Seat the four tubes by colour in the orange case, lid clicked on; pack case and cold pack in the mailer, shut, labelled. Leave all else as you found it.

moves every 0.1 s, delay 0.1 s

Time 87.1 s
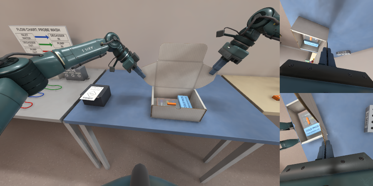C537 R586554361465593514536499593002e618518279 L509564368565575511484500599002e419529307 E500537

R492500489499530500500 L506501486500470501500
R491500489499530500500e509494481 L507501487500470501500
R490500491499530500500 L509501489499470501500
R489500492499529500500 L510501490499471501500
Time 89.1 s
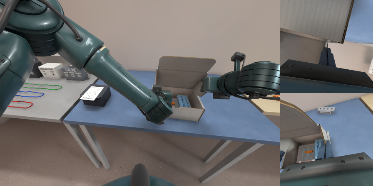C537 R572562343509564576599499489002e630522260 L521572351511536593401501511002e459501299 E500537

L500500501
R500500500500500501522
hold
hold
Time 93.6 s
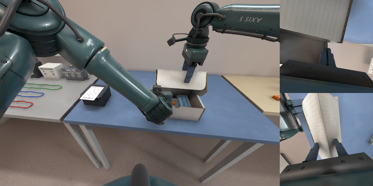C537 R551554350500600504511496599050e600506291 L521572351510536593401501511002e459501299 E500537

hold
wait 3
R500500500500500500500 L500500500500500500500
hold
hold
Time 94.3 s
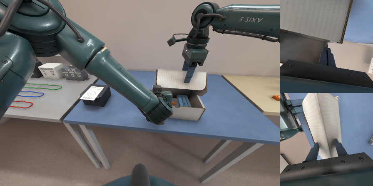C537 R551554349500600504511496599050e600506290 L521572351510536593401501511002e459501299 E500537

hold
hold
R501505499498500500500
R501508498497499500500
R502509498
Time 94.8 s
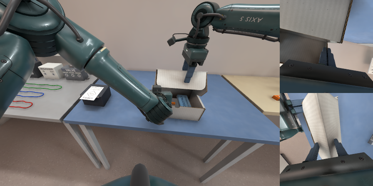C537 R551554350500600504511496599050e600506291 L521573351510536593401501511002e459501299 E500537

hold
hold
hold
L501499501499500500513
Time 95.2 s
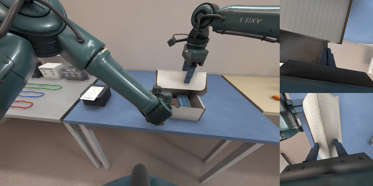C537 R551554350499600503510497599050e600507291 L521573351511535593401501511002e460502300 E500537

hold
hold
hold
L499501496
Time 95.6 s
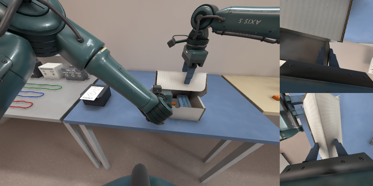C537 R551555349500600502510498599050e600507291 L521572351511535593401501511015e459501299 E500537

L499501488
L498501479
L498501473
L498501474e507495495
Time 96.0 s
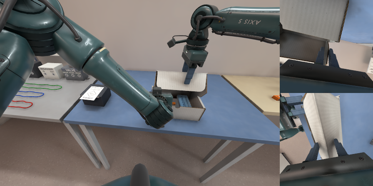C537 R551555349500600502510498599050e600507291 L520572346511536593401501511015e460501299 E500537

L498501479
L493501487500496501500
L483501496500491501500
R501505499502500499500 L473500499500485500500
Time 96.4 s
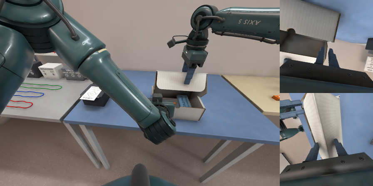C537 R551555349500600502510498599050e600507291 L519573337509536593400501509015e462499298 E500537

R501507496506500499500 L463500498500479500500e499501501
R501511493511500498500 L459501495500476500500e500502501
R501514490516500498500 L460500492500476500500e499503502
R500517488519500498500 L467500491500480500500e498503502
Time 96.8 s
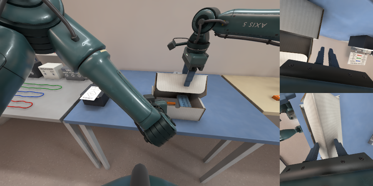C537 R551557347501599510510490599049e603507288 L505572336484535592402501482015e461500298 E500537

R500518488520500498500 L477500492500486500500e499502502
R500520489521500498500 L486501495500491500500
R500519490521500498500 L494500498
R500519491518500498504
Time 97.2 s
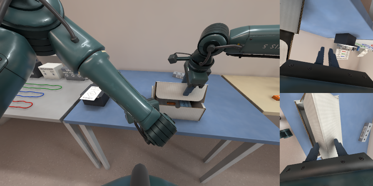C537 R551564343504592538510462592049e612508281 L494572333464535586408501461015e460501299 E500537

R499518491516500498500 L500500500
R498514490507499499513
R498508487494499501500
R499504487483500502506
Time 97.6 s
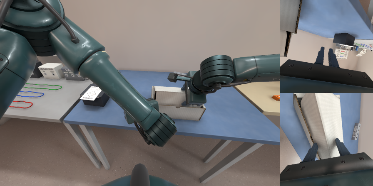C537 R551571338506582557508443582063e615511279 L493572333463535586408501460015e460501299 E500537

R499506488476500502500e493496505
R499510490475500502500e491498509
R499514492478500502500e492503511
R499517494484500502500
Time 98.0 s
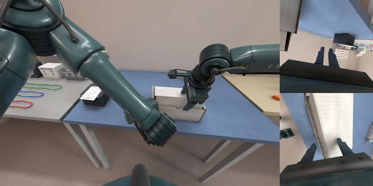C537 R550574333503596528510472595070e613510282 L493572333463535586408501460015e460501299 E500537

R500519496491500501500
R500516498
hold
hold
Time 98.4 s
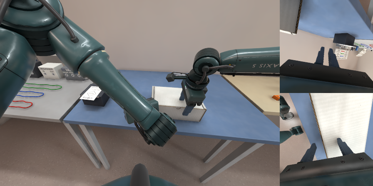C537 R550580332502598518510482598070e612513284 L493572333463536586408501460015e460501299 E500537

R500501500499500500500
hold
hold
R500504500
